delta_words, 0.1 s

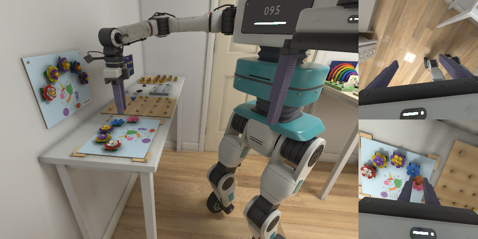R -225 282 648, 2 100 0, -3 0 100, 30. L 212 136 227, 0 100 0, -54 0 84, 128. Base. Camera 352, 1 45 89, 100 -2 0

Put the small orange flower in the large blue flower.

R left 15 down 14 near 19 ccw 1 tipleft 1 close 2 L right 0 tipaway 0 B500500500
